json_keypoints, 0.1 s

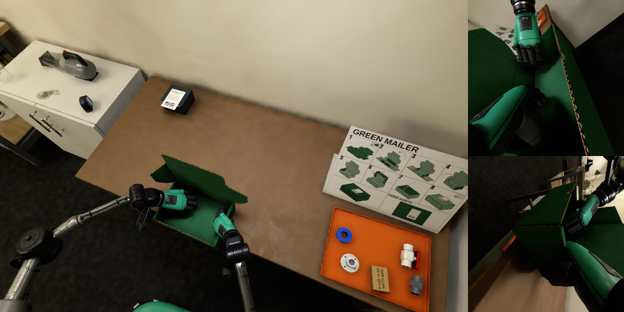R 615 -192 28, 62 -15 -77, 17 98 -6, 5, tips 17 49 122, 21 69 125, 5 70 125, -13 70 121, -28 83 110. L 617 12 18, 21 4 -98, -24 97 -1, 62, tips 15 -8 124, 21 -85 125, 4 -86 125, -13 -86 122, -27 -88 109. Base. Camera 386 -350 1027, 44 20 -87, 30 -95 -7
{"right": {"points": [540.5, -173.6, 120.3, 613.3, -204.3, 29.1, 617.6, -179.4, 27.7], "thumb": [17.4, 49.4, 122.4], "index": [20.8, 69.4, 124.7], "middle": [4.6, 70.0, 124.8], "ring": [-12.6, 69.7, 121.4], "little": [-27.7, 83.2, 109.8]}, "left": {"points": [591.7, 7.9, 135.6, 607.3, 52.4, 17.8, 626.8, -27.7, 18.9], "thumb": [15.3, -8.0, 124.3], "index": [20.8, -85.3, 125.5], "middle": [4.4, -85.6, 125.1], "ring": [-12.6, -86.4, 121.9], "little": [-27.3, -87.9, 109.3]}, "base": [0.0, 0.0, 0.000]}

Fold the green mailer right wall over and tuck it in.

{"right": {"points": [533.4, -170.2, 98.4, 615.3, -199.9, 15.4, 618.7, -180.3, 14.0], "thumb": [17.1, 63.4, 115.8], "index": [20.9, 64.4, 123.2], "middle": [4.5, 66.9, 124.0], "ring": [-12.5, 67.1, 120.6], "little": [-27.6, 83.2, 109.8]}, "left": {"points": [594.0, 6.3, 125.8, 607.9, 53.8, 8.9, 627.7, -26.4, 7.9], "thumb": [15.1, -8.4, 124.3], "index": [21.8, -86.2, 125.7], "middle": [3.9, -85.8, 125.1], "ring": [-12.6, -86.5, 121.9], "little": [-27.3, -87.3, 109.3]}}
